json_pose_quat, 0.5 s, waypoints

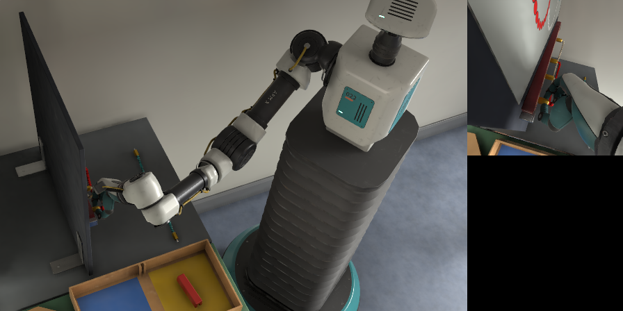R 609 -426 211, 41 -18 -89, -56 -83 -9, 3, tips 17 33 107, 18 57 109, 7 45 63, -10 43 56, -22 41 51. Base. Camera 1317 264 1681, -58 -27 -77, -56 82 13
{"arm": {"position": [0.609, -0.426, 0.211], "rotation": [0.025, 0.928, -0.293, 0.229], "gripper": 0.003, "thumb": [0.017, 0.033, 0.107], "index": [0.018, 0.057, 0.109], "middle": [0.007, 0.045, 0.063], "ring": [-0.010, 0.043, 0.056], "little": [-0.022, 0.041, 0.051]}, "base": [0.000, 0.000, 0.000]}

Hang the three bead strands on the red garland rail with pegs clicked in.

{"arm": {"position": [0.593, -0.417, 0.227], "rotation": [0.025, 0.928, -0.293, 0.228], "gripper": 0.015, "thumb": [0.017, 0.026, 0.106], "index": [0.017, 0.068, 0.107], "middle": [0.007, 0.044, 0.071], "ring": [-0.010, 0.040, 0.062], "little": [-0.021, 0.039, 0.056]}}
